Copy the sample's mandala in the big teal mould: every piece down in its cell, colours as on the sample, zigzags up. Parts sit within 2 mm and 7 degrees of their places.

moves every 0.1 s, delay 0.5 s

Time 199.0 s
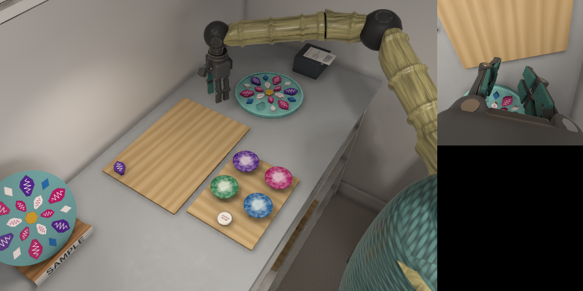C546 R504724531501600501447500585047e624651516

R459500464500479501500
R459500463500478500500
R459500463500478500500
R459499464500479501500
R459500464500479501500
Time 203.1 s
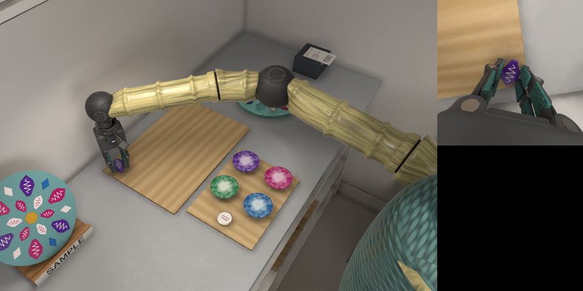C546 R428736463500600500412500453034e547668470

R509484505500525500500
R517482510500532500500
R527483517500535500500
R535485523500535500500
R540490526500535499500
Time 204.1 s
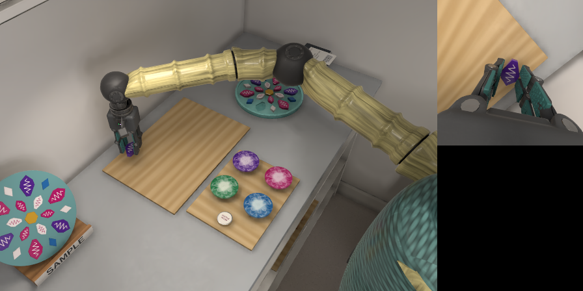C546 R441725471499600501402499518034e558657481

R542499527500536499500
R543499527500536499500e541495520
R542499526500535499500e541496518
R542500526500535499500e540493515
R541500526500536499500
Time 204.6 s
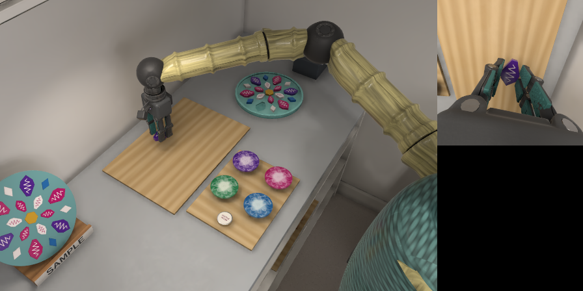C546 R463724486500600501434499575034e580650497

R542499526500536500500
R542500526500535500500
R542499527500535499500
R542500527500536499500
R541499526500536499500
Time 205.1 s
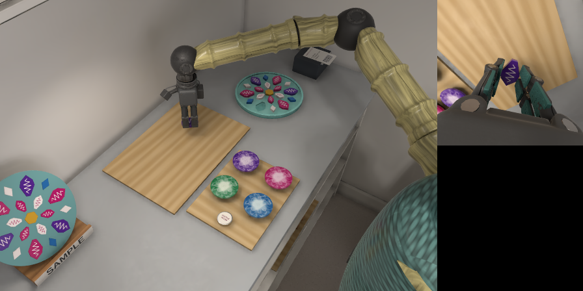C546 R488724502500600500502500600034e606645509

R542499526500535499500
R542499526500535499500e539501505
R542500526500536499500
R541502527500536499500
R540504525500535499500
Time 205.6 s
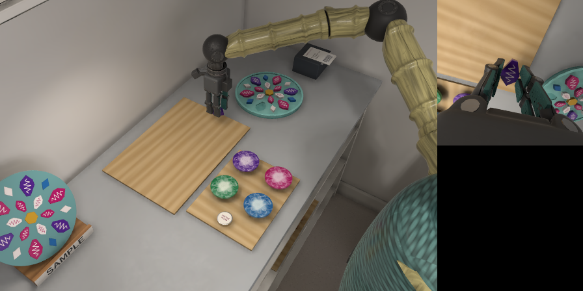C546 R508724516499600500558500581034e624642514

R539508524501535499500
R534512521501535499500
R527516517500534499500
R517518511500530499500
R510518506501523500500
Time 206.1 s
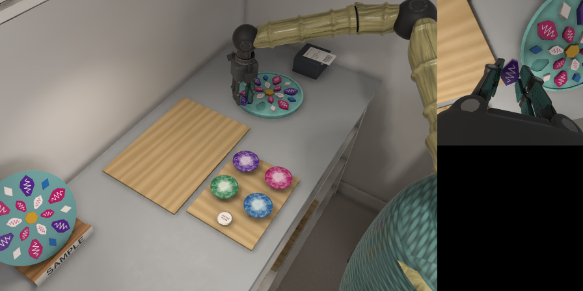C546 R530725531500600500596500528034e645642516

R504515502501514500500e502508502
R501510500500506500500e499507502
R500505500500502500500
hold
hold
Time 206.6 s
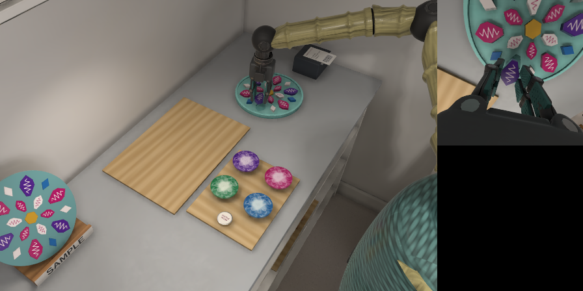C546 R545733540500600500595500468034e658644517

hold
hold
R500499499
R500499498
R499499498
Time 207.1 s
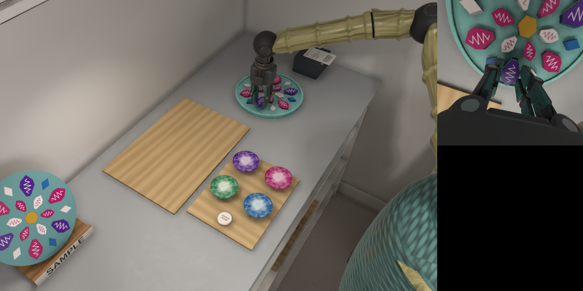C546 R546736541500600500591500459034e659646517

hold
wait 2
R501504499
R502508499
R502509499
R501508499
